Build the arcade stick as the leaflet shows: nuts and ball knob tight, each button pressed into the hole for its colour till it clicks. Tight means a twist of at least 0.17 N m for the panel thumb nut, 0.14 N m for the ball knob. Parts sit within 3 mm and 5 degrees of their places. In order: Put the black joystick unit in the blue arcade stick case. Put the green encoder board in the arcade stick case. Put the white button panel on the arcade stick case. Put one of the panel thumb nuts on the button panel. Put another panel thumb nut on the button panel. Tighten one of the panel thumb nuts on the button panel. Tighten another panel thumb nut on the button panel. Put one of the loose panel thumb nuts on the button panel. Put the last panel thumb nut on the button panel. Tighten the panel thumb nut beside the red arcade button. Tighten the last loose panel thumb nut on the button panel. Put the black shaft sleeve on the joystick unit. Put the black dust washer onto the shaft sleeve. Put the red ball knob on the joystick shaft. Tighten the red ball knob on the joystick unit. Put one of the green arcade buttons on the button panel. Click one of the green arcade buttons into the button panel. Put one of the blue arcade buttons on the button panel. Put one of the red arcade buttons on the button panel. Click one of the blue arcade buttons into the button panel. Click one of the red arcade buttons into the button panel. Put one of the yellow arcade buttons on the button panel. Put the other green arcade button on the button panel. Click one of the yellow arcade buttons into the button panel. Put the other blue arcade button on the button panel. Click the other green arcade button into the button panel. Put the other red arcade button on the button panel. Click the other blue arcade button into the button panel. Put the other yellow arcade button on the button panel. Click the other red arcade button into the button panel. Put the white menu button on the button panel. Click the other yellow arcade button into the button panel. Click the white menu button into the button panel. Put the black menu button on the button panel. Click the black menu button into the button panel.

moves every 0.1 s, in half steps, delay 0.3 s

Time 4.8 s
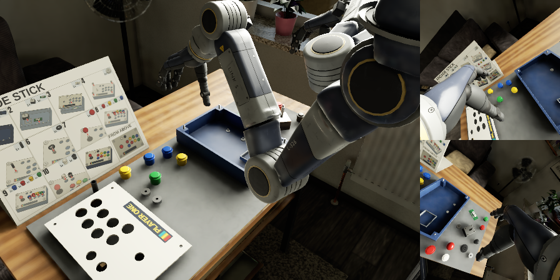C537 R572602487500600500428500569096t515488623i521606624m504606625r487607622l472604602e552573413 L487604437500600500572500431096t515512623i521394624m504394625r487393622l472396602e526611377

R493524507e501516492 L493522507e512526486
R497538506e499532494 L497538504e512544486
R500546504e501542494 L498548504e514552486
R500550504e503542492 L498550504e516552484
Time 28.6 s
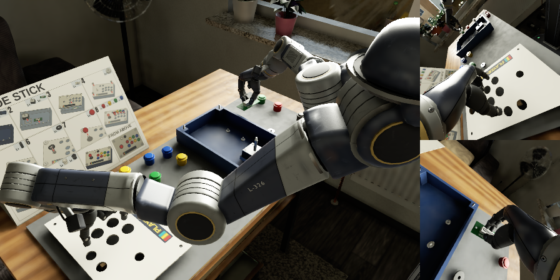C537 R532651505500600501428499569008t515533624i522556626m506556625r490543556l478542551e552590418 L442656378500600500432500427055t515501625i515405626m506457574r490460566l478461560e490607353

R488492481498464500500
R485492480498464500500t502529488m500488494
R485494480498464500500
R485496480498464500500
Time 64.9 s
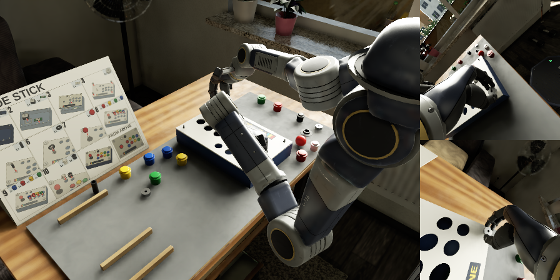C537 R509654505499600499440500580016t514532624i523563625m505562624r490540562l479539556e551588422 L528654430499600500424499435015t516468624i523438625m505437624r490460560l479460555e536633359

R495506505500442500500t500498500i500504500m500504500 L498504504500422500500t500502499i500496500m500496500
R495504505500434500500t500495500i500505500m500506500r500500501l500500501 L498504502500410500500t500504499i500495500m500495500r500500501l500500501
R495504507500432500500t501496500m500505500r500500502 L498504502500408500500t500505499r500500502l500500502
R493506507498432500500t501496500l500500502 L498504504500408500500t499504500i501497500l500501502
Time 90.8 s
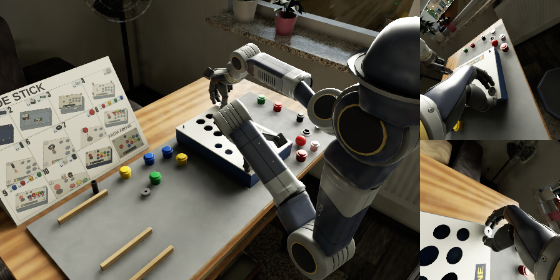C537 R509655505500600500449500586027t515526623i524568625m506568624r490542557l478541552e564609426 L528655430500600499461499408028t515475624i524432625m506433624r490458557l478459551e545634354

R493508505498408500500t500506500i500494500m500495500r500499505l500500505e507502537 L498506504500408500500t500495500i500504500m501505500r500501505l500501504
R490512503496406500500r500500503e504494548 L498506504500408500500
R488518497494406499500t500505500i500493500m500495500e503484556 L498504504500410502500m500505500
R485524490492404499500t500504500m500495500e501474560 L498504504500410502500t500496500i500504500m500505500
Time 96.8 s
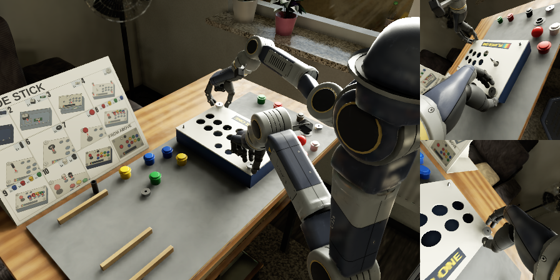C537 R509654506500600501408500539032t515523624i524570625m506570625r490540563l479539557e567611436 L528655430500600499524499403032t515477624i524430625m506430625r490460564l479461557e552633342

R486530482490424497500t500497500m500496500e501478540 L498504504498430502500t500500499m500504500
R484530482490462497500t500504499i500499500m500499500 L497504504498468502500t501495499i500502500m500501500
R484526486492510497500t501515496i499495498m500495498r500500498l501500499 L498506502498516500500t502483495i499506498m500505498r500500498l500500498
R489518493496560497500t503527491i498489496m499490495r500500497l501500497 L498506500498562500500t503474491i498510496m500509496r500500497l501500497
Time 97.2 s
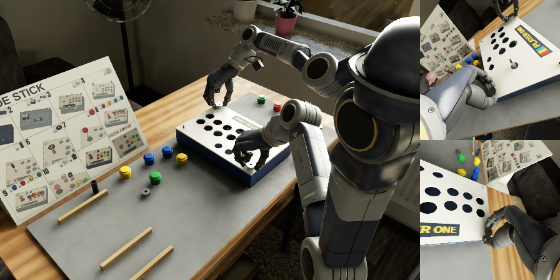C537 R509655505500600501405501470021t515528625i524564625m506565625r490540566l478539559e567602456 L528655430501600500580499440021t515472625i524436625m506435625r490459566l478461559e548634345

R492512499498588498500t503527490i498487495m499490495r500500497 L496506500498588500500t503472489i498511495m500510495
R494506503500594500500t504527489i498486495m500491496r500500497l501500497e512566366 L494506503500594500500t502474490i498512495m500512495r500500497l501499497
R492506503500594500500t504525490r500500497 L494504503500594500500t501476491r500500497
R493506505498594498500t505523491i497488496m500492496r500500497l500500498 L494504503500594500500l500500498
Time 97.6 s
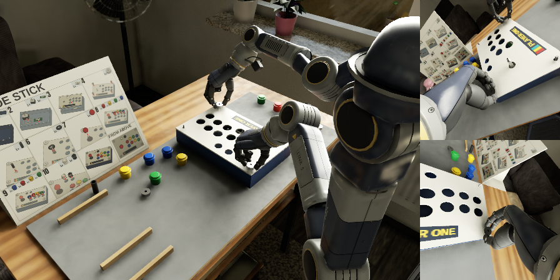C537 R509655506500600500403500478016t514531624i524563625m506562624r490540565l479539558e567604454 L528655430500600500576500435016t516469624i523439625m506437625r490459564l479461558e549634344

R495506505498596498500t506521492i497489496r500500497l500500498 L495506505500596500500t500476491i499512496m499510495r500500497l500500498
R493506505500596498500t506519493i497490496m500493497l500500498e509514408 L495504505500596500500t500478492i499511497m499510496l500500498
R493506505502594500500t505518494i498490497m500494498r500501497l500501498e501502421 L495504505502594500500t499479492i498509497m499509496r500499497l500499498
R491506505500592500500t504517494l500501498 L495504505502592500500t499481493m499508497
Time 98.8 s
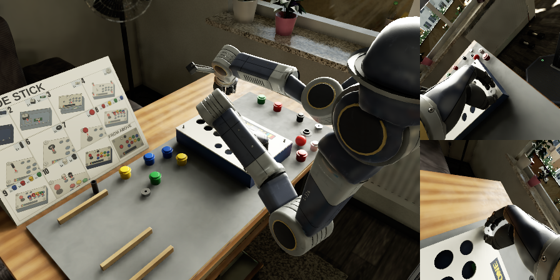C537 R509655505500600499504501600016t513532624i524563625m505562624r490541557l478541551e560604429 L528655430500600499416499445016t516469624i524439625m507437624r490458557l478459551e538632364

Rr500501499
Rt502506499i499496499m500499500 Lt499490497i499505499m499505499
Rt500502500i500499500m500499500r500499500 L497504508500502500500t500498500i500501500m500501500
R491508505500488498500t500499500i500501500m500501500r500499500 L497504508500488500500t500501500i500499500m500499500
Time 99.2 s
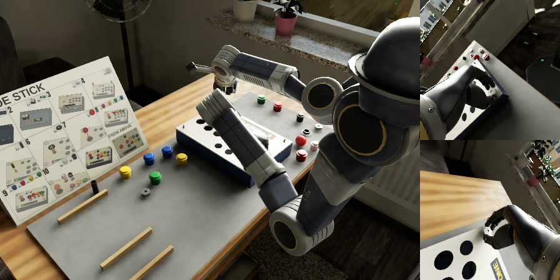C537 R509655505500600500505500600017t514531624i523563625m506562624r490542556l478542551e560604429 L528655430500600499416499445016t515469624i523439625m507437624r490458557l478458551e538632365

R493508505498454498500t500498500i500503500m500503500 L497506506500452500500t500502500i500498500m500498500
R495508505498422500500t500498500i500504500m500504500 L497506504500422500500t500503500i500496500m500496500
R497506504502412500500t500494500i500506500m500506500r500500502l500499501 L498504504502414500500t500506500i500494500m500494500r500501501l500501501
R497504504502412500500t501494499i500504500r500499506 L498504504502414500500i500494500m500496500r500501504l500501504
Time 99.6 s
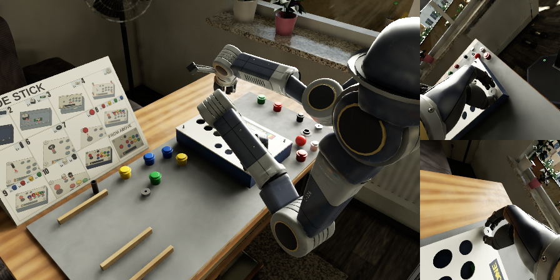C537 R509655505500600500496500600020t514529625i523564625m506563625r490542556l478542551e561605428 L528655430499600499421499438019t516471625i524437625m506436625r490458557l478458551e539632364

R497506506500412500500t501496500r500499505l500499504e529530492 L498504502500412500500t499503500l500501503
R495508507498410500500t501499500m500501501 L498504504500410500500m500499500r500501507l501501506
R493510505498408500500r500500502l501499506 L498506504500408500500l501501504
R493510505498408500500t500506500i500495500m500496500r500500505l501499506 L498506504500408500500t500493500i500505500m500504500r500500505l501501504
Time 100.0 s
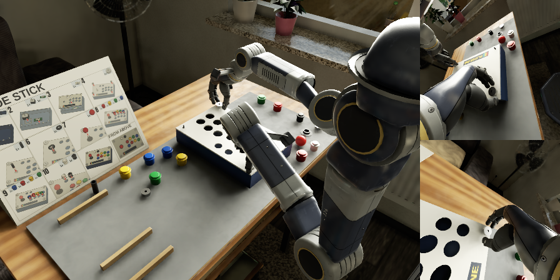C537 R509655505500600500443500582031t514524624i523570625m506569625r490541558l478541552e566611427 L528655430500600500467500405030t516476625i524432625m506431625r490459558l478459553e548634351

R490512503496408500500m500495500l501499504e504494546 L498504504500410500500t500494500r500500502
R488518497494406501500t500505500i500495500m500495500e500482552 L498506504500410500500t500494500i500505500m500504500
R487524490492404499500t500504500i500495500m500495500e501474558 L498506504500408500500t500498500i500505500m500504500
R486530482490414499500t500501500i500499500m500499500 L498506504498420500500t500500499i500504500m500504500
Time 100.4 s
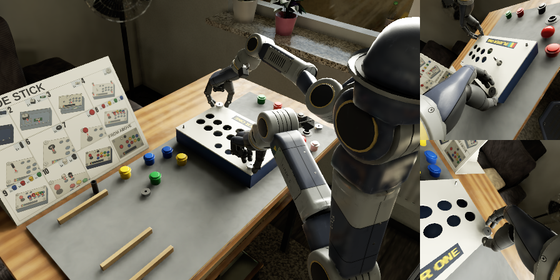C537 R509655506501600501402501519027t515526624i523568625m506568625r490540564l479539559e567610439 L528655430501600500543499410026t515473625i524432625m506432625r490460566l479461559e551633341

R484528482490448497500t501509498i500497499m500497499r500500499l500500499 L498506502498456502500t501494498i499501499m500501499
R484526486492494497500t502520493i499493497m500493496r500500497l500500497 L498506502498500500500t502483495i499505498m500505498r500500498l500500498
R487520490494546497500t503526490i498486495m500489495 L498506500498550498500t503473491i498510497m499509496r500500497
R489514495498582498500r500500497l501500497 L496504500498584500500t504470489i498513496m499512495l501500497
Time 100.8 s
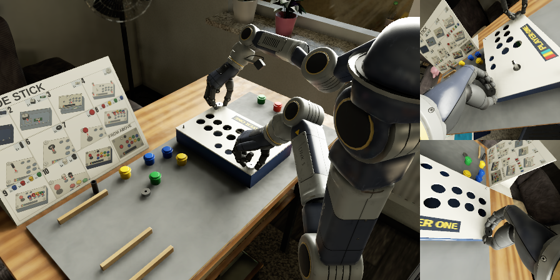C537 R509655506500600500409500458021t515528625i524564626m506564625r490540566l479539560e567600459 L528655430500600501587500451020t514472625i524438625m506437625r490460566l479461559e547634347

R492506501500594498500t503526490i497483495m499489496r500500497l501501497e507570360 L496504502500594502500t503471488i498513495m499513494r500500497
R494506501498594498500t504526490e513554372 L497504504500592500500t502473489i498514495m500513495r500500497l501499497
R494506503498594500500t505525490i498485495r500500497l500500498 L495504505500592500500t501476490i498512495m500511495
R494506503500594500500t506522492i499488496m500492497l500500498 L495504505500594500500t500478492i498511496m501510496r500500497l500500498
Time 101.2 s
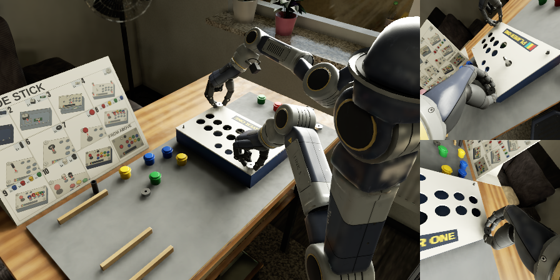C537 R509655506500600500401500490015t514532623i524563625m506561624r490540563l479539557e567606450 L528655430501600499567499425015t516468624i523438625m505437624r490460563l479461557e550634342

R494506503500594498500t506517495i499491497m501494498r500501497l500500498e511516404 L497504504500596500500t499481493i499509497m501508497l500500498
R492506503500594498500t505514496i498492497m501495498l500501498 L497504506500594500500t498482494r500499497l500500498
R492508503500594498500t505512496i498493497m500496498 L497504506500592500500t498483494i499508497m500507497l500499498
R490508503500592500500t504511497i499494498m500497499r499501499l500501499 L498504504500592498500t498484495i498507498m500506498r500499498
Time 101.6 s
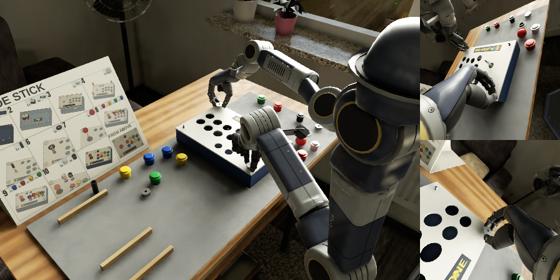C537 R509655506500600500423500563015t513532624i524563625m505561624r491540559l479540553e567612432 L528655430500600499494499400015t517468624i524438625m506437624r490460560l479460554e551634344

R488508503500592500500i499493498r499501499l500501499e480476464 L499504506500592498500t498485495i498506498r500499499l500499499
R486510504500572498500t502506499i499496499m500499500e481476472 L497504506500572498500t499492498i499503499m500503499
R486510504500536498500t500501500i499500500m500499500r501499501l500499500 L497504506500538498500t501500500i501500500m500501500r500500501l500501501
R489506505500492498500t501499500i500502500m500501500r501499501l500499501 L499504506500492500500t501501500i501499500m500499500l500501501
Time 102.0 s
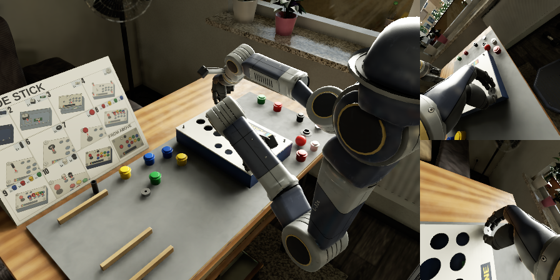C537 R509655505499600499481500598016t514531624i524563625m506561624r490542557l478541551e563608426 L528655430499600500432499427016t515469624i524438625m506437625r490459557l478459552e543633358

R493506505500450498500t502498500i500503500m500503500 L498504504500448500500t500502500i500498500m500497500
R495506505500424500500t502497500i500504500m500504500e546552444 L498504504500422500500t500503500i500496500m500496500
R497504504502414500500t501495500i500505500m500506500r500500502l501500502e552556464 L498506502500414500500t500506500i499494500m500494500r500501502l501500502
R495504505502412500500m500505500r499500504l500500503 L498506502500412500500t499506499m500496500r500500503
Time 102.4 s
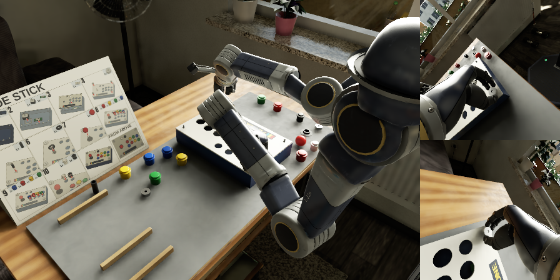C537 R509655506500600499494501600020t513529624i523564625m506563625r491541557l478540552e560603427 L528655430499600500423499437020t516471625i525437625m506436625r490459558l478460552e539632363

R495506505500410500500i500503500r499499503l500499503 L498504504500412500500t499503499r500500504l501501505
R495508507498408500500m500502500l501498503 L499504506500410500500t499501500r500500502
R493510507498408500500r500500502l501498503 L497506504500408500500m500499500r500500502l500500504
R493510505498408500500t500506500i500496500m500496500r500500505l501500504 L498506504500410500500t500495500i500504500m500504500r500500504l500500503
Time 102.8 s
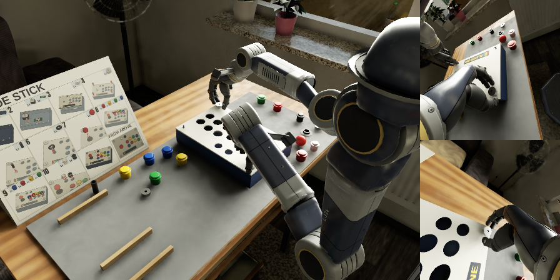C537 R509654505500600500435500576030t515524624i523569625m506569625r490541560l478540554e566610427 L528655430500600499478499403031t516477624i524431625m506430625r490459560l479460554e548634350

R490512501496408500500t500505500e502492546 L498504504500410500500t500495500
R487518495494406499500t500505500i500496500m500496500l500501502e498480553 L498506502500408500500t500495500m500504500
R485524490492404499500t500504500i500496500m500496500e499472561 L498506502500408500500t500496500i500504500m500504500
R486530482490416499500t500499500i500496500m500496500 L498504504498424502500t500496500m500504500
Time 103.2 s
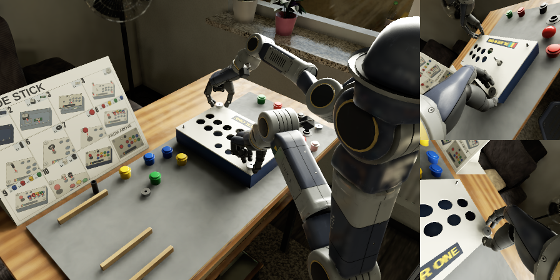C537 R509655506500600501401500517027t515526624i523568625m506568625r490540564l479539558e567611440 L528655430501600499545499410028t515475624i524432625m506432625r490459564l479461559e551633341

R485530480490452497500t500502499i501500500m500501500 L498504504498460502500t500501500i500504500m500504500
R484526486492500497500t501512496i500497498m500497498r500500499l500500499 L498506502498506500500t501493498i499501499m500501499l500500499
R487518493494554497500t502523493i499491497m500491496r500500497l500500497 L498508500498556498500t502481494i499505498m500506497r500500497l500500498
R492512497496588498500t501517494i498491497m500493497l501500497 L498506500498588498500t503474490i498509496m500509495l501500497
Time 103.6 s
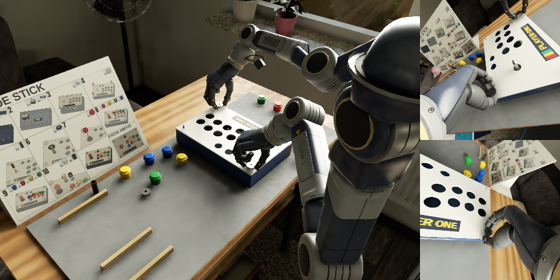C537 R509655506499600501409500458021t515528625i523564625m506564625r490540566l479539560e567600459 L528654431500600501587500451020t515472625i524437625m506437625r490459566l479461560e547634347

R494506501500596498500t503518494i498490497m500495498r500500497e511570360 L496504500500596500500t502474490i498510497m499511495r500500497
R494506503500594498500t506521493i498489497m499493497r500500497l501501498 L494506503500594502500t501474490i498512496m499513494r500500497l501499497
R494506503498594500500t507523491i498487496m499491496l501500498 L495506505500594502500
R494506503500596500500t507526489i498486495m499489495r500500497l500500498e514528396 L495504505500594500500t500474489i499513495m500514494r500500497l500500498
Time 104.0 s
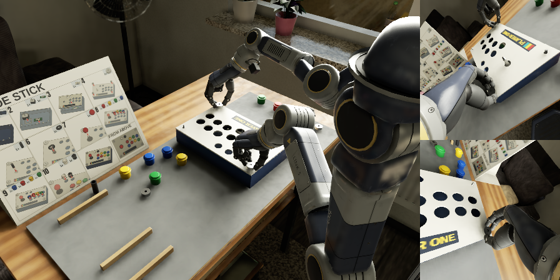C537 R509655506499600500400499493016t513532623i524564625m506562624r490540564l479539557e567607449 L528655430501600500565499424016t516469623i523438624m506437624r490459564l479461558e550633342

R492506503500596498500t507525490m500490496l500500498 L495506505500594500500i499512496m500513495r500500497l500500498
R491506505500594498500t507524490r500501497l500500498 L495506505500594500500t499474490m500512495l500500498
R491506505500592498500i497487495m500491496l500501498 L495504505500594500500t499475491i498511497r500499497l500499498
R489508505500592498500t507522491i497488496m500492497r500501498l500501498 L497506506500592498500t498477491i498510496m500511495l500499498
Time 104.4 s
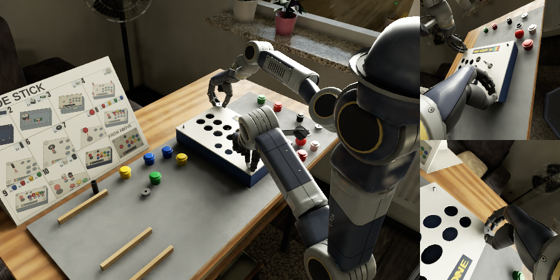C537 R509655506500600500420500559015t512533623i524564625m505561623r490540561l479540555e567612431 L528655430500600499499499400015t517468624i523439624m506438624r490459561l479460555e551634344

R486508504500592498500t507519493i498490497m500494497e478472466 L497506506500590498500t498481493i498509497m500509496
R486508504502566500500t503509498i500495499m500497499l500499500 L497506506500566498500t499491498i499504499m500504499r500500501l501500500
R486508504502530500500t499500500i501500500m500501500r500500501l500499501 L497506506500532498500t499500500i501500500m500499500r500501501l500501501
R488508503t500499500i500502500m500502500 Lt498501500i500499500m500498500
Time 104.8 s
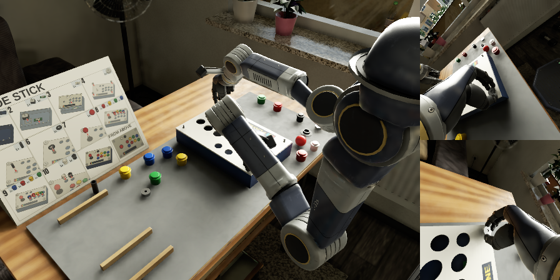C537 R509655505500600499484501599015t513532623i523564625m505561623r490541557l479541552e563608426 L528655430499600500429499429015t517468624i524439624m506438625r491459557l479459552e543633358

Rt501498500i500503500m500503500 Lt498502500i500498500m500496500
R493508507500472498500t502497500i500504500m500504500e533542458 L497506504500472500500t498503499i500496500m500496500
R495506509500430498500t502494500i500505500m500506501r500500502l501500502e566576466 L497504504500430500500t497505500i500494500m500494500r500500502l500500502
R495504505500408500500t503493500i500503500m501505501r500500504l501499504e578582475 L500504504500408500500t497505500i500495500l501500503
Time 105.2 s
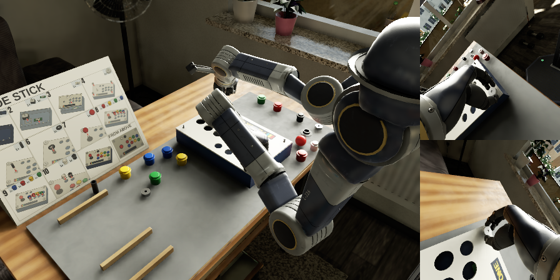C537 R509655505499600500506500600019t511530624i524565625m505563624r490541558l478540553e559603428 L528655430500600500416500446020t519471624i524437625m506436625r491460558l478460553e538632365

R494502501500404502500t503494500 L500504504500404500500r499499504l501501503
R494504503500404500500t502504501i500494501m501495501r500499506l500500505e559550509 L498504502500406500500t499495500i500504500m500507500r499500507l500501505
R493504507500406500500t500511501i500491501m500491501e563546539 L496504502500406500500t499495500i500509500m500510500
R493508505498412500500t500508499i499498499m500498499r500500502l500500502e551534540 L497504506500414500500i500504500m500504500l500500503
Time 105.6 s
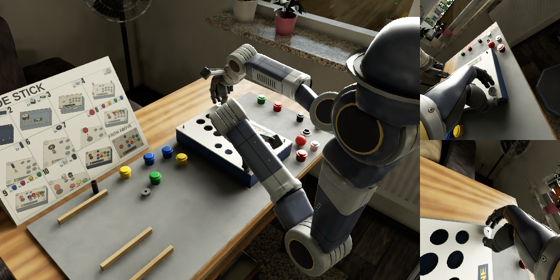C537 R509655506500600500456500590031t514523624i524570625m506569624r490541561l479539556e567612429 L528655430500600499454499411031t516476624i524431625m506430625r491460560l479460555e545634355

R492510503496446502500t500502500i499498500m500498500r500500501 L499504506500448502500t500496500i499504500r500500501
R493510505498482502500t500506498i499493498m500496499 L498506502t501500500i499500500m500501500
R495508505t501518495i499488497m499490497r500500498l500501498 L498508502500500500500t501489497i499505499m500506498r500500498l501499499
R495508505498504500500t503528489i498485495m499486494r500500497l501500497 Lt502478493i499510497m499512496r500500497l501500497
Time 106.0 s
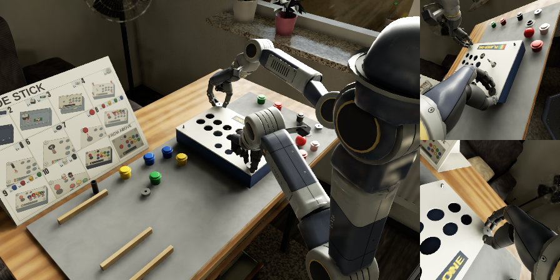C537 R509655506500600501410500544020t515529624i524565625m506564625r490540565l479539559e575617439 L528655430501600500518499402021t515473624i524437625m506436625r490460566l478461559e551633343

Rt503531487i498484494m499485493l501500497 L496506502498504500500t502475491i498512496m499512495l501500497
R495508505498510500500r500500497l501501498 L496506502498510500500t502475491i498511496m499513495r500500497l501500497
R495508505500542498500t502526490i497486496m500488495r500500497l500500498 L496506502500542500500t502475491i498512496r500500497
R495508505500576498500t502521493i497489497m500490496l500500498 L496506502500576500500t502471489i498513495m500514494l500500498
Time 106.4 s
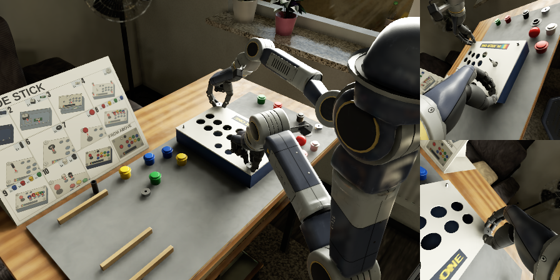C537 R509655506500600500409500542016t515531624i524562625m506562625r490540564l479539558e575617441 L528655430500600500520500402017t515470624i523439625m506438625r490460565l479461558e552633342

R495508505500594500500t504521492m500489495r500500497l500500498 L496506502498592500500r500500497l500500498
R495508507500598500500t505521493m500490496l500501498 L498506502498596500500t497473489m500512495l500500498
R495510507500600498500t506518494i497490496m500491496r499501497l500501498 L500508502500600500500t494476490m500511495r500499497l500499498
R493512505500602498500t506516495i498491497l500501498 L500508502500604500500t492478491i499514495m500510495l500499498
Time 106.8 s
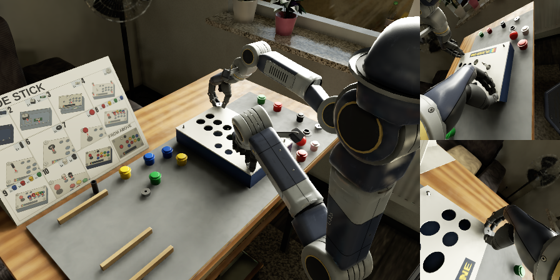C537 R509655505500600500432500573015t513532624i525561626m505562625r491540560l479539554e575618436 L528655430500600500481500402015t520469624i523439625m506440624r490460561l479461555e550634346

R493514505500578498500t506515495i498492497m501493497 L498506502500578498500t490480492m500508496r500499498
R493512505500536498500r500501499l500501499 L498506502498536498500t487481493i499513496r500499498l500499499
R494512503t507517495m500492497 L500506502498510500500i498512496m501507497l500499499
Rt508521493i498492497m499490496r500502499 Lt492481493r500499499l500499499
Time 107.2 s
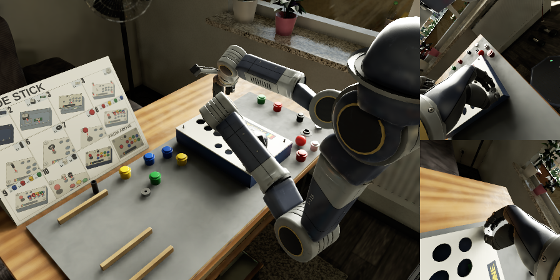C537 R508655505499600500498500600015t512531624i524560625m505562625r490541557l479541552e567612433 L527655430499600500420500440014t524468624i524438625m505441624r490459558l478460552e541633362

R494512503498502498500t508522493i497491497 Lt495482494i497511496
Rt504511497i499495498m500495498r500501500 Lt497491498i499506499m500503499
R494512503498504498500t500499500i500499500m501500500r500499500 L500504500498502500500t501500500i501500500m499500500l500500501
Rt500498500i500501500m501502500 Lt500501500i500499500m500498500
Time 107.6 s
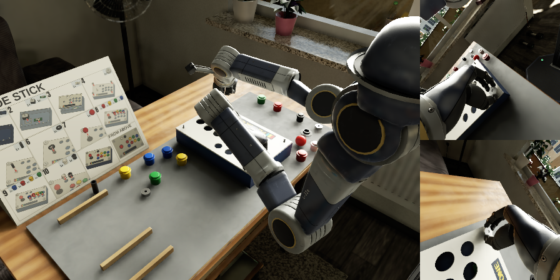C537 R508655505499600500506500600015t512531624i524560625m506562625r490542557l478542551e565609434 L527655431500600500415500447015t517469624i525438625m505441624r490458556l478459551e538632365

Rt500496500i500503500m501503500r500499500 L500504502498502500500t500502500i500497500m500497500
R495506507500478500500t500496500i500504500m500503500 L500504502500478500500t500503500i500496500m500496500r500501500
R495504507500440500500t501494500i500507500m500506500r500499502l500499502 L498506502500436502500t499506500i500494500m501492500r500502502l500500501
R497502504500414500500t502496500i499507500r500499504l501498503 L498504502500410502500t498505500i499495500m501491500r500501504l501502505
